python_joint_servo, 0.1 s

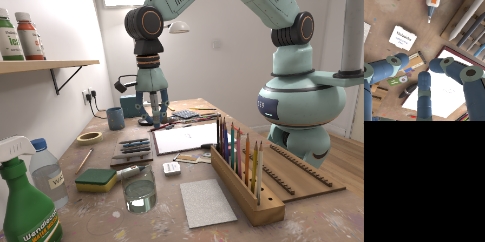R joints -22 50 69 -9 58 116, 572 213 159, -1 -10 -100, 2 -99 10, 22, tips 0 -31 147, 13 8 147, -9 5 147. Torso joints 305. Base. Camera 592 783 328, -16 -94 -30, -98 19 -7
arm.servo_j([-0.386, 0.874, 1.213, -0.149, 1.012, 2.017])
arm.gripper.move(0.022)
arm.move_thumb(0.000, -0.031, 0.147)
arm.move_index(0.013, 0.008, 0.147)
arm.move_middle(-0.009, 0.005, 0.147)
torso.move(0.305)
base.move(0.000, 0.000, 0.000)

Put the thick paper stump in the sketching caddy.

arm.servo_j([-0.356, 0.922, 1.164, -0.148, 1.008, 1.987])
arm.move_thumb(0.000, -0.031, 0.148)
arm.move_index(0.014, 0.008, 0.147)
arm.move_middle(-0.008, 0.006, 0.146)
